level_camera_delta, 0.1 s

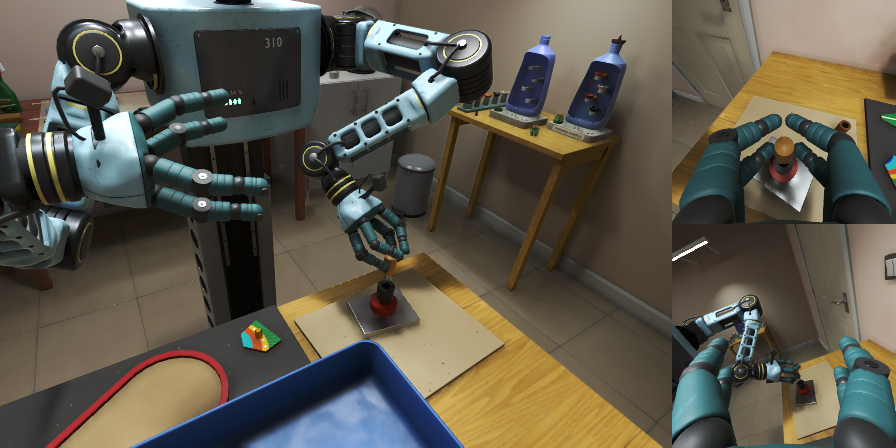R -99 160 365, 87 7 48, 42 37 -83, 112, tips 19 -66 131, 19 66 131, -19 66 131, -19 -66 131. L 124 418 535, 64 55 -53, -64 0 -77, 3, tips 19 9 130, 19 -10 129, -19 -17 132, -19 18 132. Base. Camera 1381, 3 55 83, 100 -5 0

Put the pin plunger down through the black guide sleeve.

R500500500500500500500 L500513501500500500497t500496499i500506498m500514495r500486495
